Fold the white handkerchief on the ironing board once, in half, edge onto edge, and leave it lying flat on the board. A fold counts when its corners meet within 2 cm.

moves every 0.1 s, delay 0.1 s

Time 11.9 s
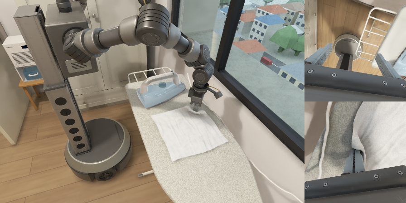C541 R551663410500600500460500409001e498555396 L490618527500600500538500407110e434520557

R460494466500522500500
R457496471500526500500
R456499478500529501500
R456500485500531501500
R458501492499531501500
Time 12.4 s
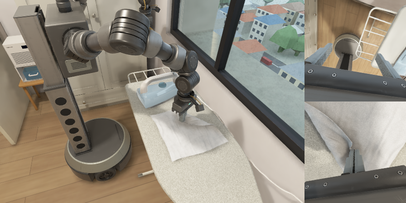C541 R530661394500600501425501434001e481555374 L489618527500600500538500407110e434520557

R459501497499531500500
R460502503500531500500
R461503508500531501500
R463503513500530501500
R467503517500528501500
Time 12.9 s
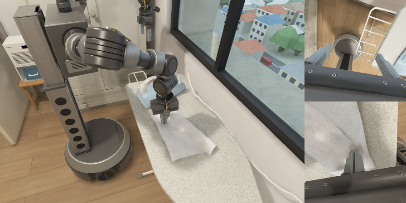C541 R510662394500600500401500483001e469559362 L489618527500600500538500407110e434520557

R473503519500523500500
R480502517500517500500
R489501510500509500500
R496500504
hold
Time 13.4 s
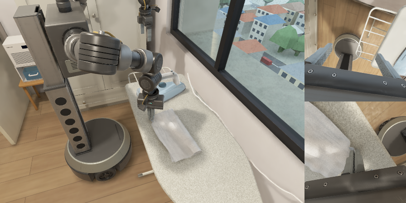C541 R499663401500600499401501513001e468560361 L489618527500600500538500407110e434520557

hold
hold
R500500503
R500500505500500500520
R500500504
R500500502
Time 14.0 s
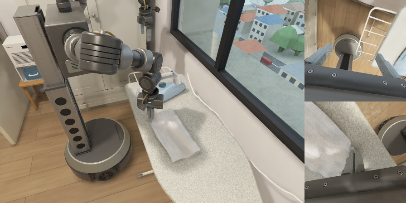C541 R499663402500600500401500513003e469560362 L490618527500600500538500407110e434520557

hold
R499500501501500500507
R496502503
R492503505
R487503507
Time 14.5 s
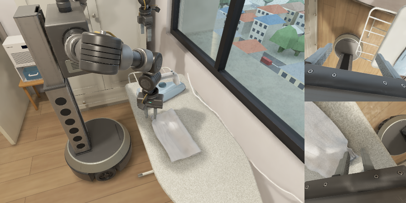C541 R498664403500600501401500513028e469560361 L490618527500600500538500407110e434520557

R485501508
R483499509
R484497509
R486492508
R490487506500500501510
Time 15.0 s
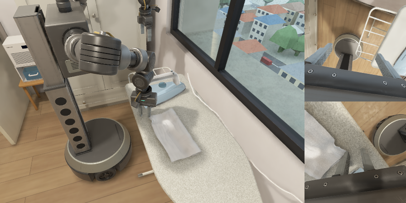C541 R490663407500600500401500513028e468559362 L490618527500600500538500407110e434520557

R496481501
R503475496500500500520
R512468490
R518464487500500500512e481472506
R522465485
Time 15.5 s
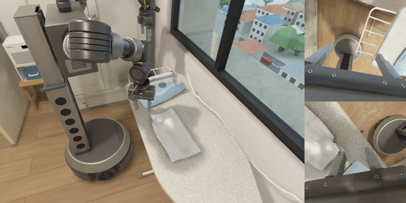C541 R492651406500600500401500513055e460548363 L489618527500600500538500407110e434520557

R523469486500500500504
R521476488
R516483491
R509491495
hold
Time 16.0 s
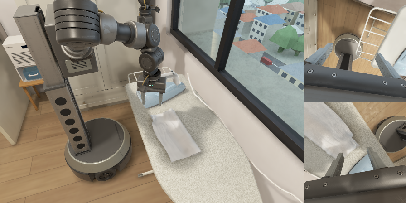C541 R502638400500600501401500513060e457542365 L490618527500600500538500407110e434520557

hold
hold
R500505499499508500490
R500511499500515500477
R500518498500522500500
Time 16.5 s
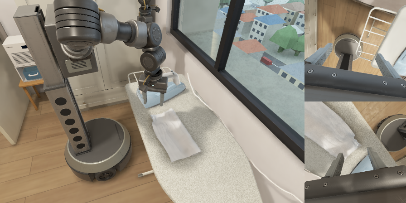C541 R502640399500600500403500523046e458543365 L489618527500600500538500407110e434520557

R500522498500525500477
R500526498500528500500
R500529499500529500492
R499531500500527500500
R498531501500523500500
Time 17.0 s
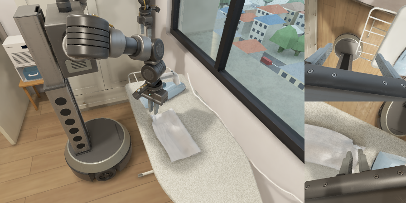C541 R502653399500600500424500565015e464553362 L490618527500600500538500407110e434520557

R498527502500516500500
R498522504500509500500
R498516505
R497512505500501499500
R498508504500500499497
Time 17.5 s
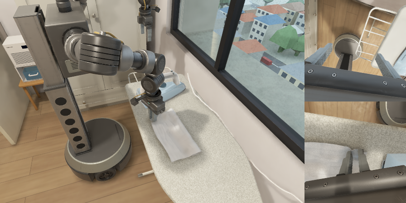C541 R501664400500600500435500576015e468561361 L490618527500600500538500407110e434520557

R499505503
R499502503500500500508
R499500503500500500504
R500494502
R500485500500500500512
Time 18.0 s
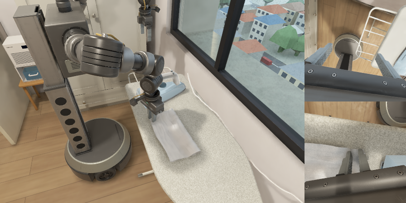C541 R501665402500600500436500577017e469561361 L490618527500600500538500407110e434520557

R501473498
R502465498500500500519
R504460497
R506460496500500501518
R506466496
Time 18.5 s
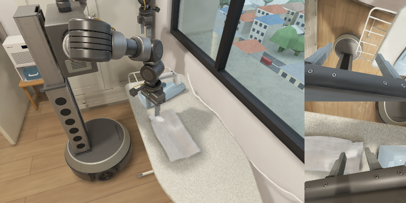C541 R502647400500600500436500577060e462549363 L489618527500600500538500407110e434520557

R504474496
R502486498
hold
R500500500
hold
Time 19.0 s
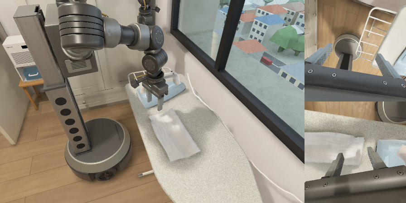C541 R504641399500600500436499577060e459545364 L489618527500600500538500407110e434520557

hold
hold
hold
hold
hold
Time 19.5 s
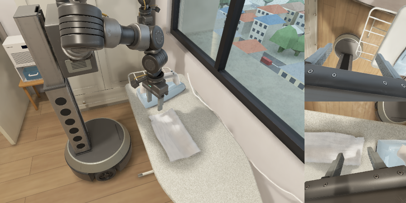C541 R504641399500600500436499577060e459545364 L489618527500600500538500407110e434520557

hold
hold
hold
hold
hold
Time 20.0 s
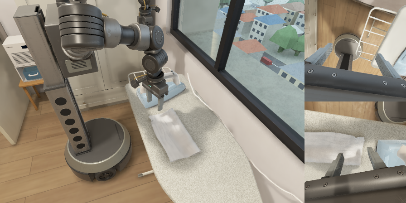C541 R504641399500600500436499577060e459545364 L490618527500600500538500407110e434520557

done
